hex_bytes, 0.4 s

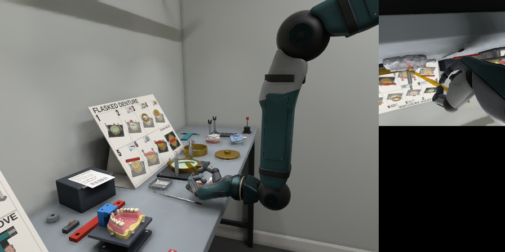R 1 287 682, -49 -38 79, -82 50 -27, 1, tips 19 34 106, 21 56 109, 7 45 62. Base. Camera 364, -1 22 98, 100 4 0

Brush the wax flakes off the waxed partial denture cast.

7DE7C885581A80E7EFFF6800800800800800800800800800800800800
